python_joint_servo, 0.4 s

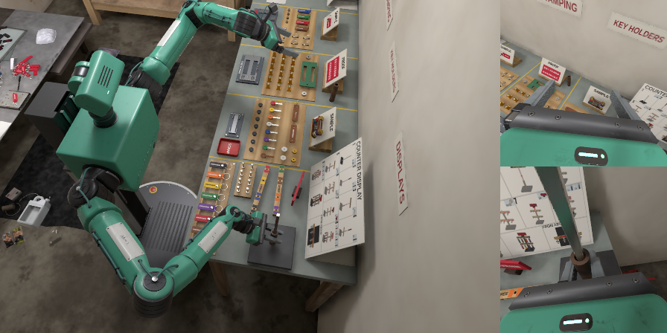R joints 104 41 -124 115 21 -61 -75, 691 -196 110, 87 0 -50, 0 -100 0, 23. L joints 130 69 -99 110 62 -81 -121, 628 448 448, 81 29 -51, 34 -94 0, 110. Torso joints 574. Base. Camera 651 -632 1299, -8 51 -85, 98 17 1
right.servo_j([1.818, 0.720, -2.156, 1.999, 0.372, -1.065, -1.310])
right.gripper.move(0.023)
left.servo_j([2.270, 1.196, -1.735, 1.921, 1.080, -1.409, -2.108])
left.gripper.move(0.110)
torso.move(0.574)
base.move(0.000, 0.000, 0.000)

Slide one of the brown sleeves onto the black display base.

right.servo_j([1.776, 0.717, -2.158, 1.986, 0.325, -1.060, -1.291])
right.gripper.move(0.034)
